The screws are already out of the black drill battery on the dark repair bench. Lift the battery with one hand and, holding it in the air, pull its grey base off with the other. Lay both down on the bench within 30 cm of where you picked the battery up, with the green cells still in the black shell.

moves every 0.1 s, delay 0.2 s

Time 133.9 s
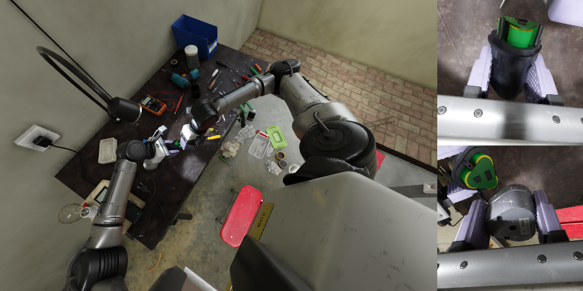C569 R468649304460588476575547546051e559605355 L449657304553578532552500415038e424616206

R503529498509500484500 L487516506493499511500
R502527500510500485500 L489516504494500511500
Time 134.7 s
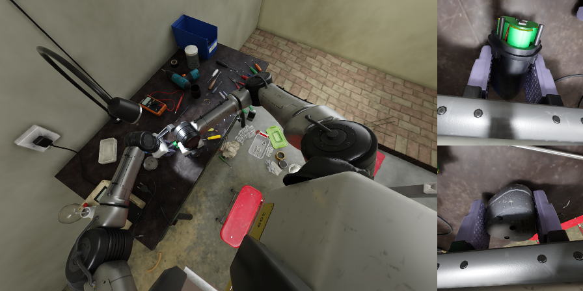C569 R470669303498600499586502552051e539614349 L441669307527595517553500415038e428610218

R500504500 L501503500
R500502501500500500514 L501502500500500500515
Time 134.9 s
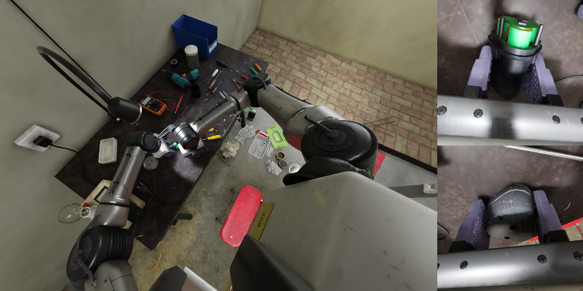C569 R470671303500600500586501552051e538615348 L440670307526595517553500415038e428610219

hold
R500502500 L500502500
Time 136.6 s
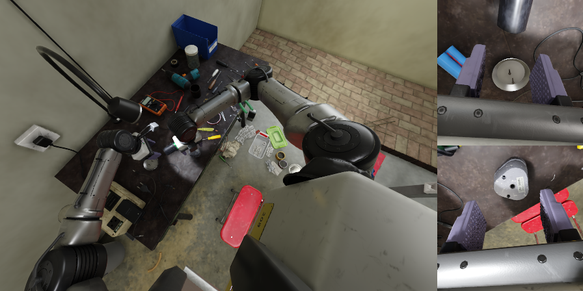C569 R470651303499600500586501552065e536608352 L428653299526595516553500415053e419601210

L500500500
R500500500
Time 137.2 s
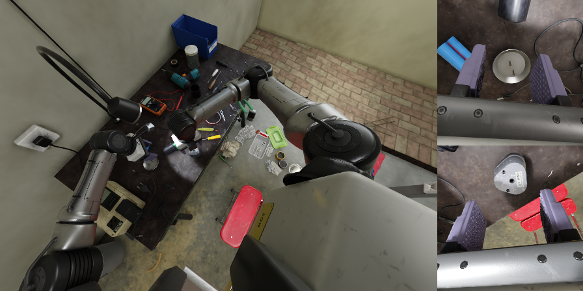C569 R470649303499600500586501552065e536607352 L427651298526595516553500415053e417600209

hold
hold
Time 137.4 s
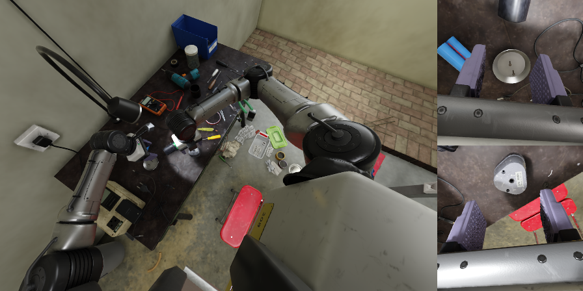C569 R470649303499600500586501552065e536607352 L427651298526595516553500415053e417600209

hold
hold
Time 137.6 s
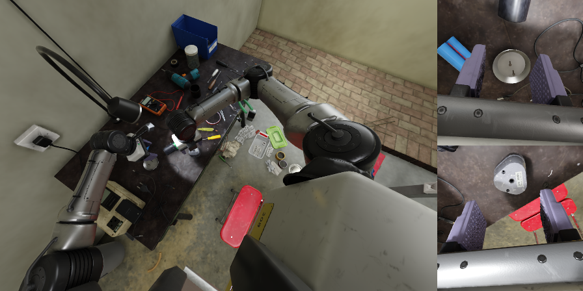C569 R470649303500600500586501552065e536607352 L427651298526595516553500415053e417600209

done
